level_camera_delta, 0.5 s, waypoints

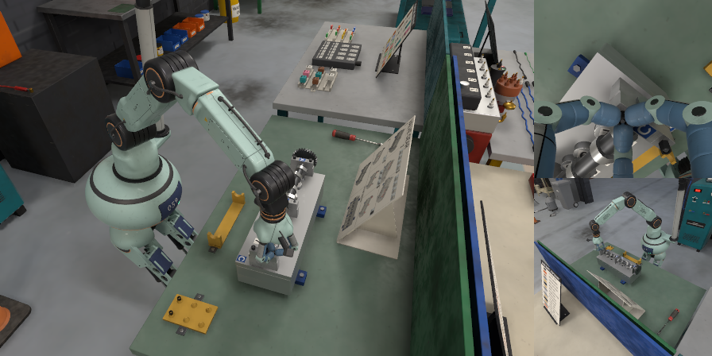R 1 770 575, 0 100 0, -99 0 14, 6, tips 0 -11 132, 9 5 132, -9 5 133. Base. Camera 945, -1 66 75, 100 2 0

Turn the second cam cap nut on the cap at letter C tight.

R500499500500536500509t500496500i503502500m495502500 B500500500
